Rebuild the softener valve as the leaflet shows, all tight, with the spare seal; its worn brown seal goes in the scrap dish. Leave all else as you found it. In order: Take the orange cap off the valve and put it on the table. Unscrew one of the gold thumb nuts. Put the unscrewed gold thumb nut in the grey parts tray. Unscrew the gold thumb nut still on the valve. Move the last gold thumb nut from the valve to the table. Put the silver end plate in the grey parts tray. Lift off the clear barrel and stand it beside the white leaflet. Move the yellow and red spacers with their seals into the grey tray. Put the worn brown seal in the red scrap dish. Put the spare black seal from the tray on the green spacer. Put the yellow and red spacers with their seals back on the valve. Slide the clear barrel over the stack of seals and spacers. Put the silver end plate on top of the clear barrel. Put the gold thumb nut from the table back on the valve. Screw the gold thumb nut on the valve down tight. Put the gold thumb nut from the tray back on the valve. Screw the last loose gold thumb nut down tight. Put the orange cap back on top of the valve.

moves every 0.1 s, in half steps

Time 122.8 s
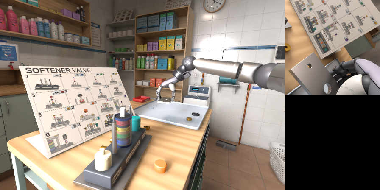C511 R532541422500600499405500531051t513507604i518571605m503571606r489571602e609505367

R561596601
R552594588
R538588563
R526578542t498514499m501495499
R514560521
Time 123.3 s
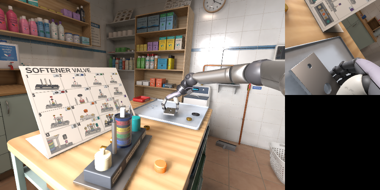C511 R541560437500600500405500531051t512507604i518571606m503571606r489571602e603502369

R507542507t499510499i500495500m501496499
R502522500t500503500i500498500m500498500r500499500
Rt501499500i500501500m499501500r500501500
R500500496t501498500i500503500m499502500r500502500
Rt501497500i500504500m500504500r500504500
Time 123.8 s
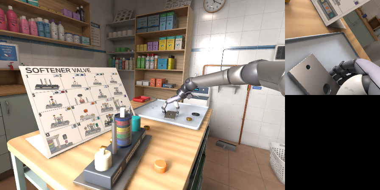C511 R542564438500600500405500531056t512505604i518573606m503573606r489572602e601503370

Rt501496500i500505500m500505500r500505500
Rt500495500i500505500m500506500r500507500
Rr500505500
Ri500502500
R500498498
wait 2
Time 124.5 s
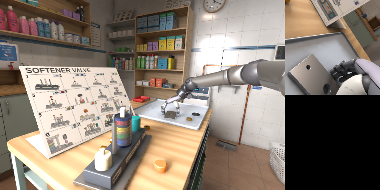C511 R542564437500600500405500531067t512499604i518579606m503579606r489580602e601503370

R500484498
R500466496
R495440492
R490420483
R479406466
